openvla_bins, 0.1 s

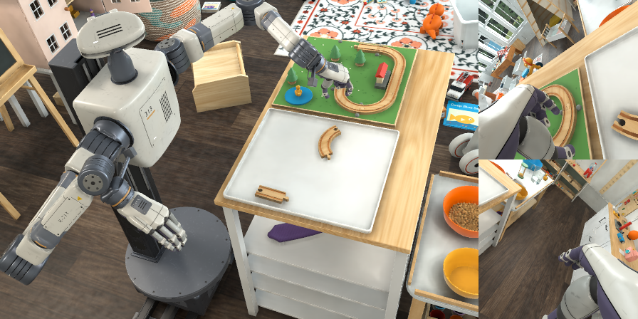R -187 176 1244, 13 68 72, 92 20 -34, 96, tips 15 -12 123, 21 106 124, 4 106 125, -13 107 122, -28 104 102. L 332 -220 1744, 15 55 82, -99 9 12, 34, tips 15 -13 124, 15 -80 125, 6 -43 74, -10 -41 66, -21 -39 59. Base. Camera 2069, -13 -68 -72

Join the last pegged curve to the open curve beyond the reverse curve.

128 128 128 128 128 128 255 128 128 128 128 128 128 128 128 128 128 128 128 128 128 128 120 146 122 137 138 137 91 128 128 128 128 128 128 128 128 128 128 128 128 128 128 128 128 128 128
